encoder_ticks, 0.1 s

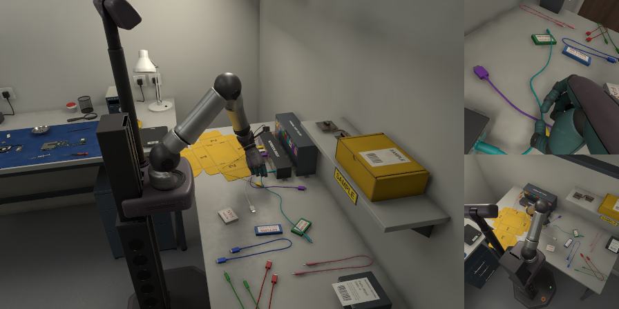R joints -9 47 33 107 109 -71 2, 481 130 910, 32 0 -95, 0 -100 0, 3, tips 17 33 106, 18 60 108, 7 43 74, -10 40 66, -22 39 60. Torso joints 726. Base. Camera 149 -1111 1819, 13 84 -53, 98 -17 -4
1943,2588,2423,3264,3292,1236,2067,3,17,33,106,18,60,108,7,43,74,-10,40,66,-22,39,60,726,0,0,2048

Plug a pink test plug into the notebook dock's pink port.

1940,2590,2424,3262,3293,1233,2068,3,17,33,106,18,60,108,7,43,73,-10,40,66,-22,39,60,726,3,-50,2048
